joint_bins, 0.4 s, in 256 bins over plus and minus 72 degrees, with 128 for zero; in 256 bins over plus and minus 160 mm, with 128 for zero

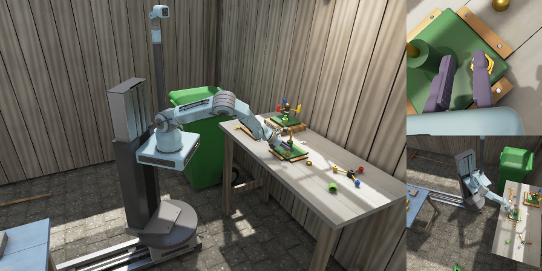R joints 22 60 48 106 42 -51 135, 723 106 65, 86 10 -50, 12 -99 1, 23. Torso joints 526. Base. Camera 656 -1247 832, -26 84 -48, 96 30 0

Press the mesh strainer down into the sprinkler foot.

128 131 128 127 126 127 129 82 128 128 128 128
